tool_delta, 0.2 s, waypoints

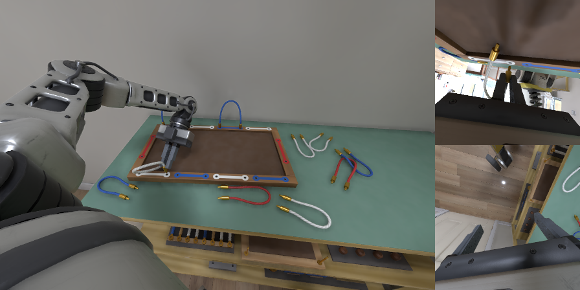R 387 246 -41, 0 100 0, -34 0 94, 110. L -166 393 352, -27 59 -76, 94 0 -34, 11. Base. Head 35 41. Camera 1300, 0 66 75, 100 0 0

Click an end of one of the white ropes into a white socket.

R500500500 L507500506500500500489
